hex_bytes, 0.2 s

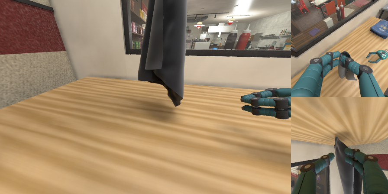R 273 129 220, -69 42 59, -66 -1 -75, 25, tips 0 -21 146, 12 21 147, -12 21 146. L 38 -276 343, 53 67 52, 55 19 -81, 0, tips 0 10 146, 12 -6 147, -12 -6 147. Base. Head 10 28. Camera 1070, 0 47 88, 100 0 0

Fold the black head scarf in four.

7F280B8037E87F27FECD580080080080080080080080080080080080080A7FD7F7FFF800800800800800800800800800800800800800800
